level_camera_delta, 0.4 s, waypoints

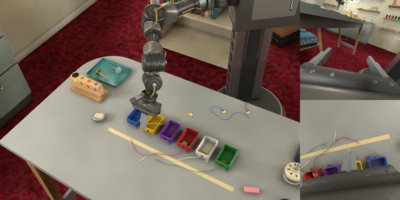R -124 1136 902, -25 89 -38, -83 0 56, 0. L 674 1318 1088, -99 13 7, 7 3 100, 110. Camera 2062, -6 73 68, 100 8 0

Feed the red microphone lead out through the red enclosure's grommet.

R530520550522500486501 L500500500
